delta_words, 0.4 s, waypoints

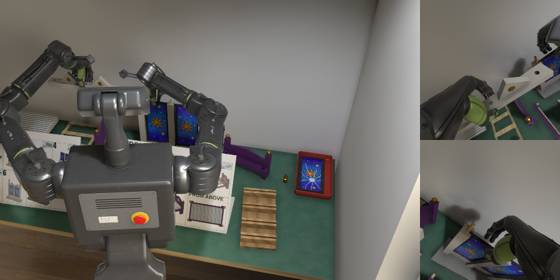R -206 1079 1547, 0 100 2, 19 -3 98, 17, tips 15 31 124, 24 63 125, 6 62 125, -10 39 65, -22 39 59. L -465 985 1515, 1 100 1, -21 1 -98, 26, tips 15 -28 124, 24 -69 125, 7 -69 125, -10 -37 59, -21 -40 52. Base. Camera 1385, 1 64 77, 100 -1 0

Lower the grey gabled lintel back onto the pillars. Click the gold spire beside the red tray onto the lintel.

R right 11 up 61 near 7 tipleft 1 open 18t500491500i500509500m501510500r499501500l500500500 L right 0 close 15t503467487i498517495m499516494r500500500l500500500 B500500500
